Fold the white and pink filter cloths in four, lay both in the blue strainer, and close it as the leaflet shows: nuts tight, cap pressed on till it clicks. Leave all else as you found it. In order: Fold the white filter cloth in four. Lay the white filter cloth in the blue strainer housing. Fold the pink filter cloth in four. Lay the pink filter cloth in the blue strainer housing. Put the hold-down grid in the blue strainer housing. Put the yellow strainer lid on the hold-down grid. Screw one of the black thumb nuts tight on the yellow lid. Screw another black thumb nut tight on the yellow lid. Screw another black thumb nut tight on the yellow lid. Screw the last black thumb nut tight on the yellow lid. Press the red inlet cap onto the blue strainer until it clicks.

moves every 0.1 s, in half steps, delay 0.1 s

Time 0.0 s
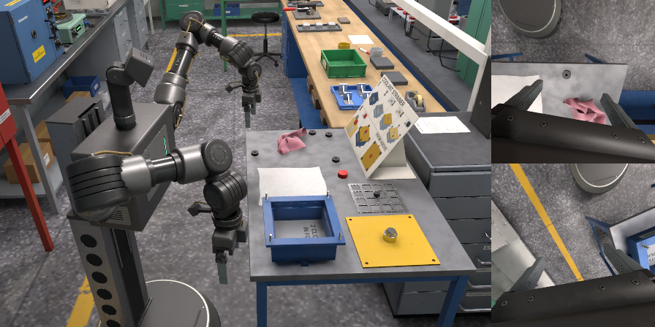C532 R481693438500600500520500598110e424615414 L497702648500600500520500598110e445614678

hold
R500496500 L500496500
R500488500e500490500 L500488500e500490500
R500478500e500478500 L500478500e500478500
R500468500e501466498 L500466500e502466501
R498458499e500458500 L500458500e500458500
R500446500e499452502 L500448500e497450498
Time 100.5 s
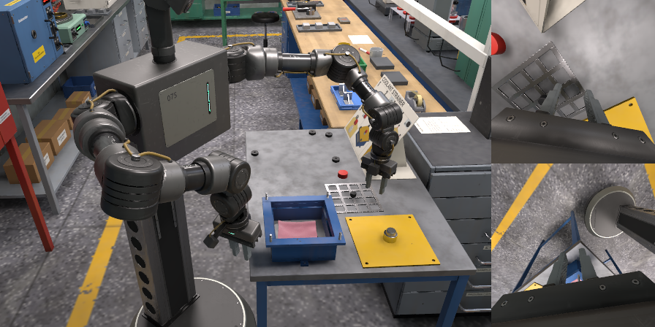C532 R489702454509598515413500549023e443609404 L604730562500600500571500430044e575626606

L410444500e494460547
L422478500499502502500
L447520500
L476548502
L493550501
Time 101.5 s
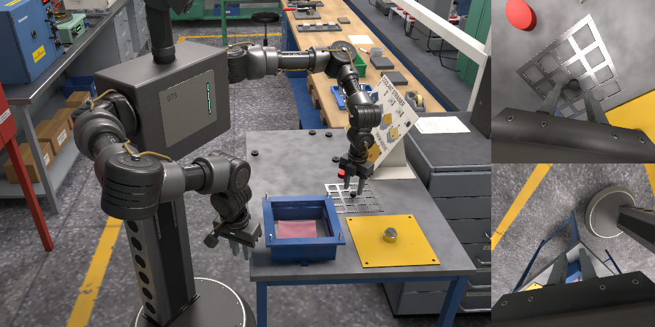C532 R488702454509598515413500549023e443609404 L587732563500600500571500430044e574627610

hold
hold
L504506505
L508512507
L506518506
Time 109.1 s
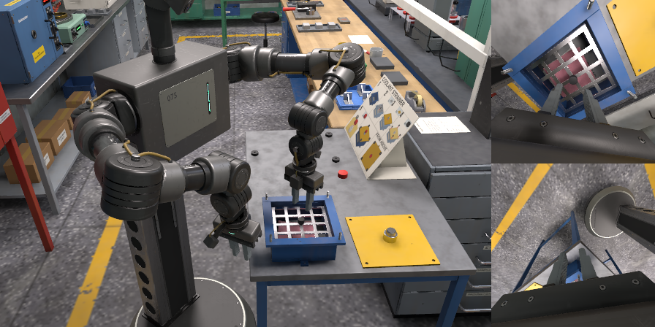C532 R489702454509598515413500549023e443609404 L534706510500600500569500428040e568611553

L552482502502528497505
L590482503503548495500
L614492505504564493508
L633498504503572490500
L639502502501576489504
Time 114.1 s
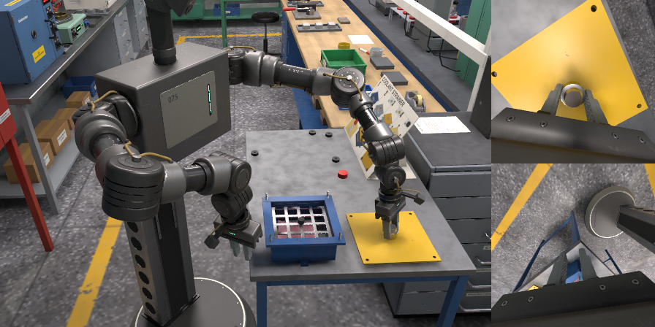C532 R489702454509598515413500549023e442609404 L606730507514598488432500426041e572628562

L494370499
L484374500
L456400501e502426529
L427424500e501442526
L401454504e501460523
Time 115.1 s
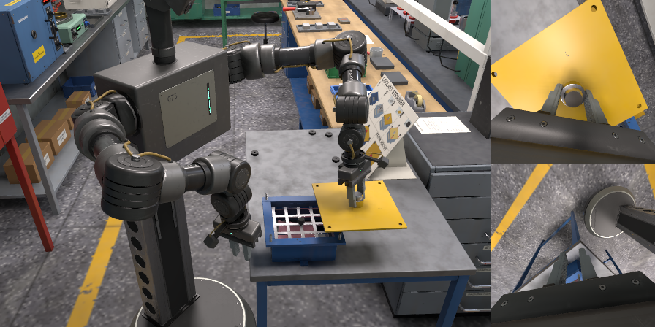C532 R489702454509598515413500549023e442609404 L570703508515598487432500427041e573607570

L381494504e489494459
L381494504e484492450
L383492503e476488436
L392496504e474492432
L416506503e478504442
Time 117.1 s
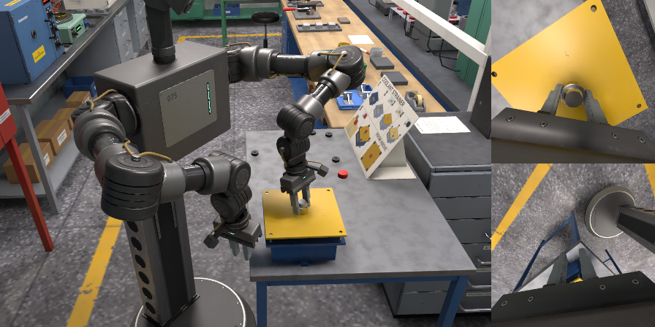C532 R489702454509598515413500549023e443609404 L534710509514598486431500428041e566612550

L499518502
L499516502
L497512501e499508497
L497508501e499506497
L497504501e500502500
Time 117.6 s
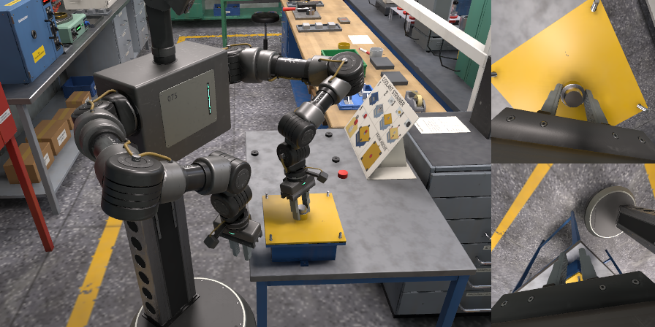C532 R489702454509598515413500549023e443609404 L534715509514598486431500428041e567617549

L499500502500500500500e500502500
Le500500500
hold
hold
hold
L499494502
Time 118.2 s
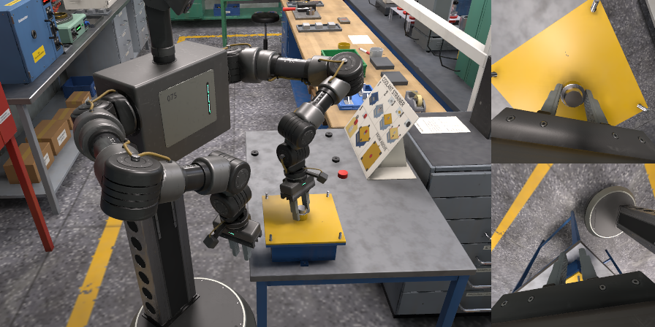C532 R489702454509598515413500549023e443609404 L534715509514598486431500428041e567616549

hold
L500494500
hold
L500500500500500500517
hold
hold
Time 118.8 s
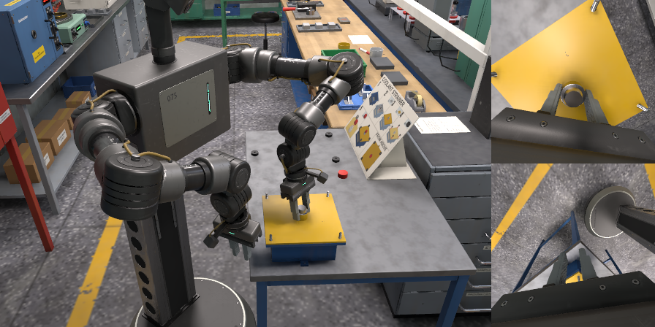C532 R488702454509598515413500549023e443609404 L534715509514598486431500428056e567617550

hold
L500490500
L498468499
L498450499
L500442500
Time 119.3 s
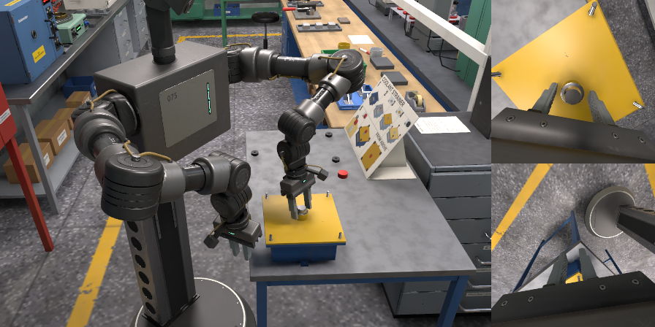C532 R489702454509598515413500549023e443609404 L534710509514598486431500428058e567612550

L499452502
L500474500
hold
hold
L500500500
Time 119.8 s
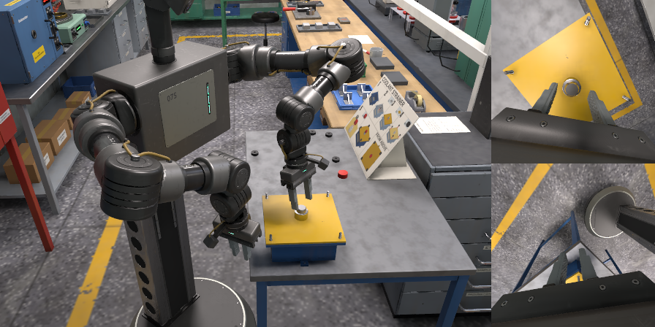C532 R489702454509598515413500549023e443609404 L534704509514598486431500428058e566607551

L501500503
L514498517500488500500
L532498536502470501497
L557498566503448504500e525490567
L577500591503428504500e532490594
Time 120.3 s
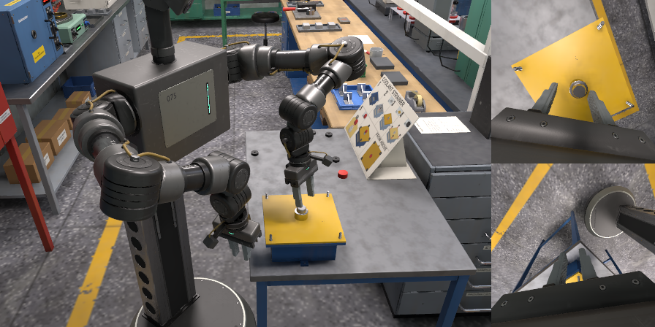C532 R488702454509598515413500549023e443609404 L540703516515598490446500416055e569606558

L585500610502418505500e531494616
L585500619502414505500
L577500621502412505500
L574500622502412505497
L563524616500412504500
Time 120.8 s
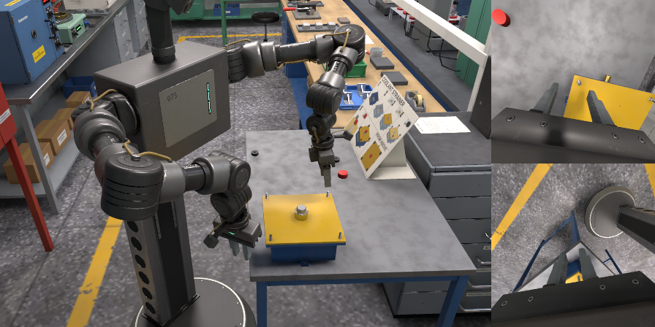C532 R489702454509598515413500549023e443609404 L560703545513599502518500402052e575606591

L556558609499410506500e497542608
L548580603499410506500
L546584602498412503500
L544568610496412503500e474562616
L543546623495412502497
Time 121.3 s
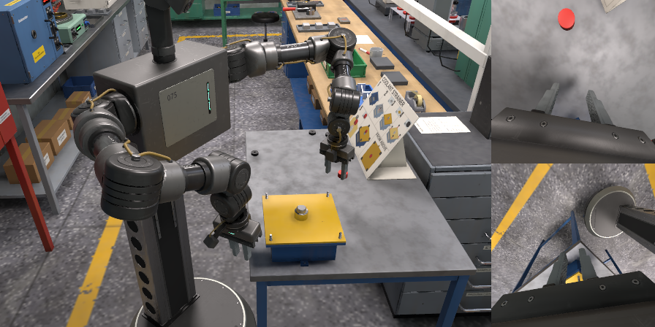C532 R489702454509598515413500549023e443609404 L573721572504600507583501444052e572620619

L541522631495414502500
L538510636496412500495
L535506634496412500500
L530510631496412500500
L523526623495416497500
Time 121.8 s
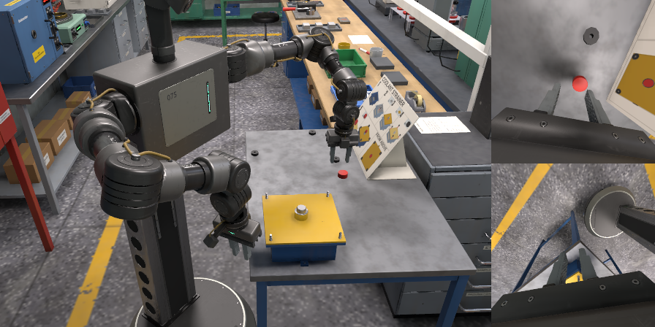C532 R489702454509598515413500549023e443609404 L583725606499600503598501518047e557624648

L517542613495422497500
L512542589497438498500
L509530562499458497500
L505518532501476498500
L500512512
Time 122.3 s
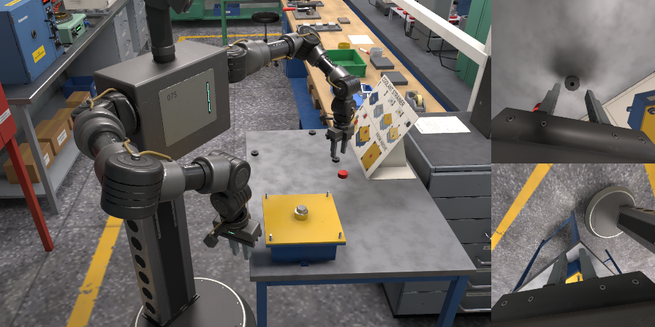C532 R489702454509598515413500549023e443609404 L586733626500600500579500562047e549626657

L500506500
hold
hold
L490506497498498499497
L485512494498496499500
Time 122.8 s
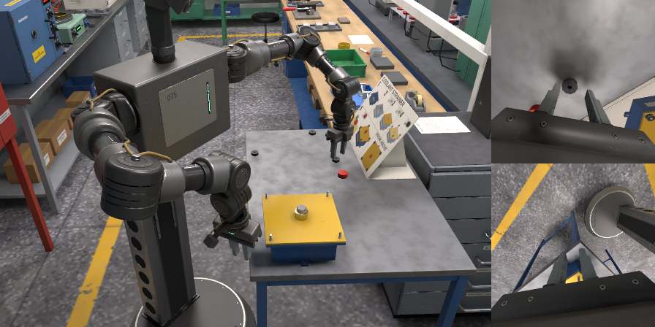C532 R489702454509598515413500549023e443609404 L585735626500600500578500563047e549626657

L487518495
L495518497
L500520500
L500520500
hold
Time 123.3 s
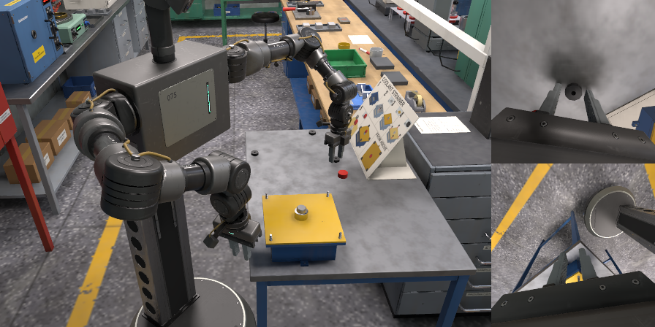C532 R489702454509598515413500549023e443609404 L584740626500600500577500564044e551627655

hold
hold
L500500500500500500476
hold
hold
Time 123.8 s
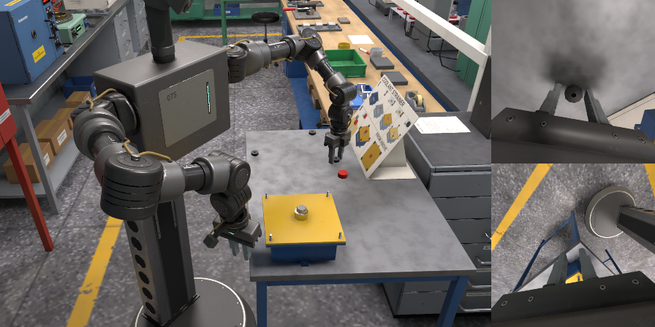C532 R488702454509598515413500549023e443609404 L584740625500600499577500564032e551628655

hold
hold
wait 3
L501484482
L505468459
L510446432
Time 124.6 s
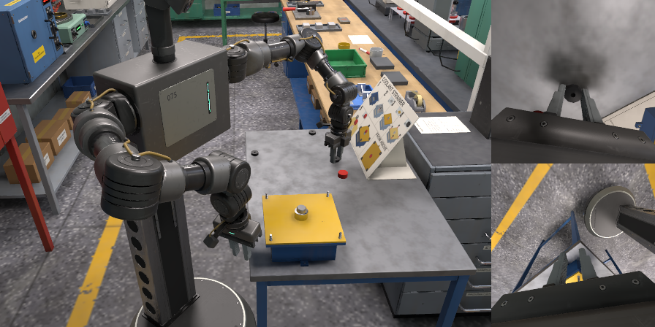C532 R489702454509598515413500549023e443609404 L584737622500600499577500564030e551627655

L512434413500498500500
L511434394
L509448381
L507472373
L503490368500498500500e562494402
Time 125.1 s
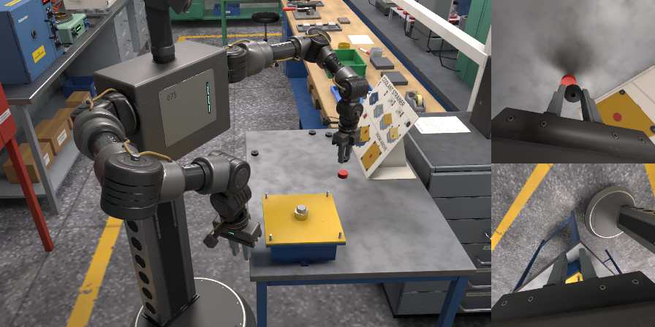C532 R488702454509598515413500549023e443609404 L587724595500600499577500564030e561625642

L498496368
L497488367
L492464376
L487444387500498500500
L484444386
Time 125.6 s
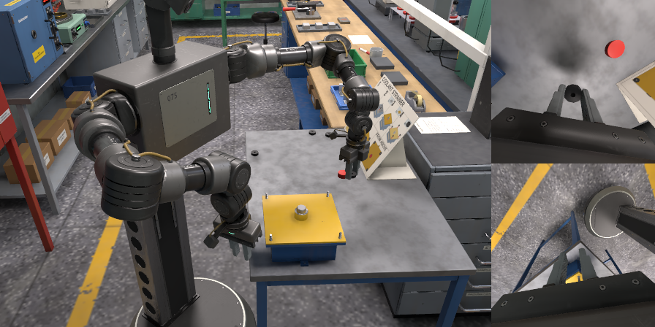C532 R489702454509598515413500549023e443609404 L586718564501600499576500565030e572623617

Re500502500 L482460377e523478389
L478470371e519472380
L475470369e509462377
L469466372500498500500e501466379
L466462377e492474383
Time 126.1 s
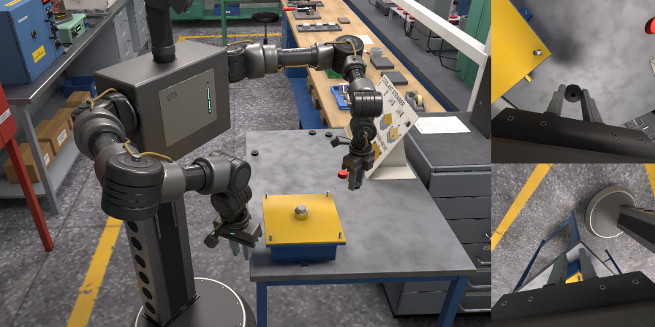C532 R489702454509598515413500549023e443610404 L580709532500600500575500566030e576616588

L462464376e484472381
L458476378e475470378
L455482376498498499500e467478378
L451494379e461494382
L448498384
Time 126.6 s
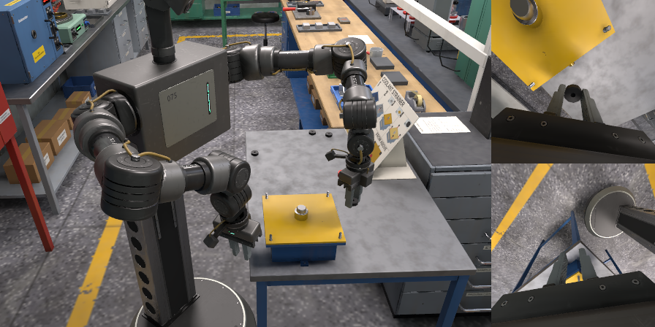C532 R489702454509598515413500549023e443609404 L569703501501600500574500567030e569610557

L451500399
L461498423
L474498449
L487502474499498502500
L497508494
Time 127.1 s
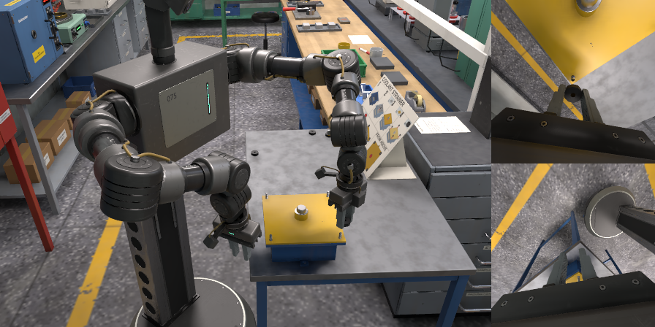C532 R488702454509598515413500549023e443609404 L560703483500600500574500567030e561612540

L501508503500500500500
hold
L500500500
hold
hold
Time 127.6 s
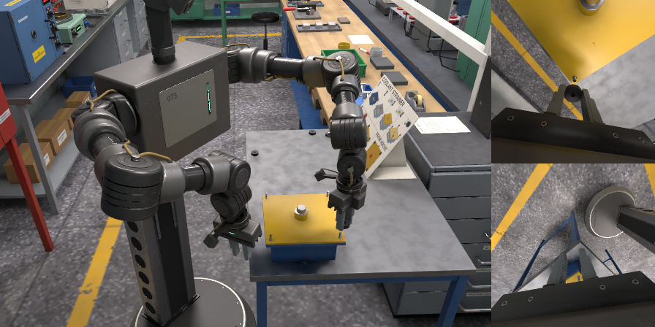C532 R489702454509598515413500549023e443609404 L560704483500600500574500567030e561613540

L495510509500478500500
L491522516502458501500
L492528514502454501500
L497526505500462500500
L500520500500478500500
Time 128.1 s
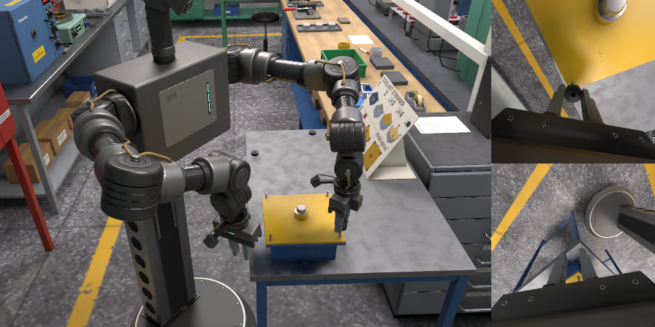C532 R489702454509598515413500549023e442609404 L559709485500600500552500585030e562618541

L500514500
L498510499
L500510500
hold
L500502500
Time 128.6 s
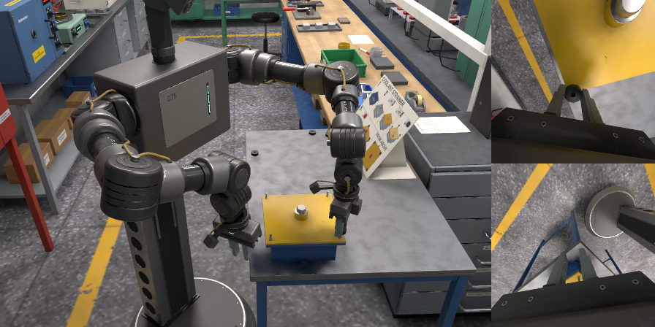C532 R489702454509598515413500549023e442609404 L559712485500600500549500587030e562620541

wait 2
L499510502
L499518502500508500500e497502496
L500518500500548500500
L500510500500594500500
L500504500498622499500
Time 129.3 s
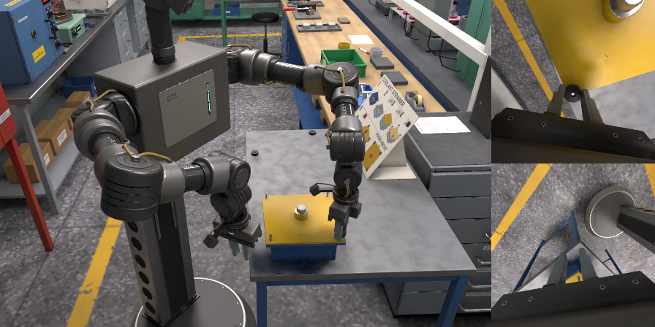C532 R489702454509598515413500549023e443609404 L559715485500600500567500574030e561620540

L502500501498628499500e491470491
L502500501500628500500
L502500501500628500500
L502500501500628500500
L502500501500628500500e496488495
